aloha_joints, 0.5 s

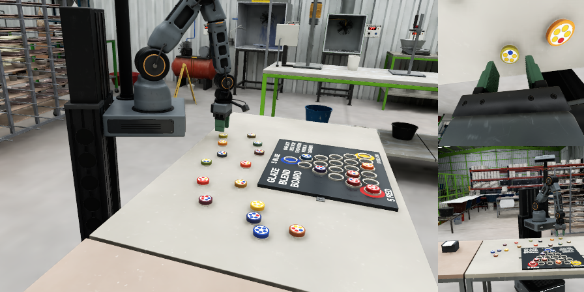R joints -14 30 140 1 11 37, 336 67 50, 0 0 -100, -41 -91 0, 51. Torso joints 544. Base. Camera 160 -1266 464, 12 93 -35, 99 -11 4
[-0.236, 0.517, 2.436, 0.011, 0.193, 0.648, 0.55, 0.544, 0.000, 0.000, 0.000]

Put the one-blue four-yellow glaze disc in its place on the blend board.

[-0.230, 0.633, 2.391, 0.018, 0.123, 0.635, 0.46, 0.544, 0.000, 0.000, 0.000]
